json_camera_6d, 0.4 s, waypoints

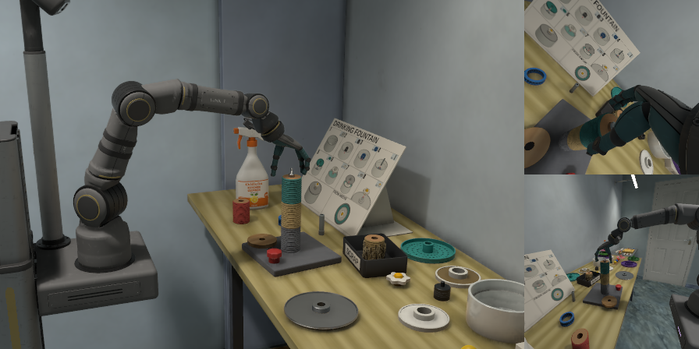R 73 -9 1719, 0 96 28, 94 -9 32, 74, tips 13 -6 104, 18 81 106, 4 80 106. Base. Camera 722, 0 -96 -28
{"arm": {"position": [0.073, -0.009, 1.719], "rotation": [-0.337, -0.267, 0.903, 0.942, -0.094, 0.323], "gripper": 0.074, "thumb": [0.013, -0.006, 0.104], "index": [0.018, 0.081, 0.106], "middle": [0.004, 0.080, 0.106]}, "base": [0.000, 0.000, 0.000]}

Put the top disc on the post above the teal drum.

{"arm": {"position": [0.024, 0.060, 1.784], "rotation": [-0.414, -0.260, 0.872, 0.910, -0.105, 0.400], "gripper": 0.081, "thumb": [0.011, -0.030, 0.091], "index": [0.018, 0.108, 0.092], "middle": [0.003, 0.107, 0.094]}, "base": [0.000, 0.000, -0.001]}
